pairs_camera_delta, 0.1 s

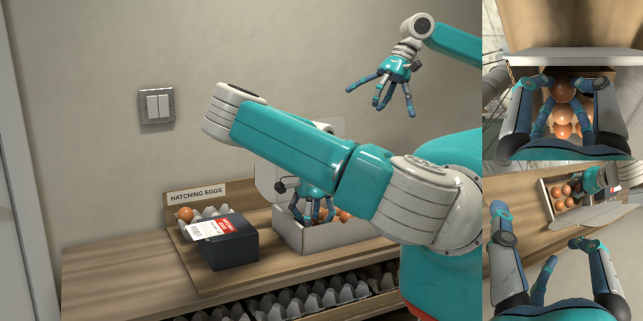R 356 -146 1120, -43 90 9, -74 -41 53, 126, tips 0 -90 114, 20 0 123, 0 92 112, -20 0 123. L 170 149 1030, 3 95 31, -92 -10 37, 34, tips 0 24 122, 24 0 122, 0 -23 122, -23 0 122. Camera 1387, -3 -95 -31

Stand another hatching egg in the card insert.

R: position x=+0 y=+0 z=+0 thumb thumb_x=+0 thumb_y=+0 thumb_z=+0 index index_x=+1 index_y=+0 index_z=+0 middle middle_x=+0 middle_y=+0 middle_z=+0 ring ring_x=+0 ring_y=+0 ring_z=+0 | L: position x=+0 y=+0 z=+0 grip=-1 thumb thumb_x=+0 thumb_y=+1 thumb_z=+0 middle middle_x=+0 middle_y=-1 middle_z=+1 ring ring_x=+0 ring_y=+0 ring_z=+0
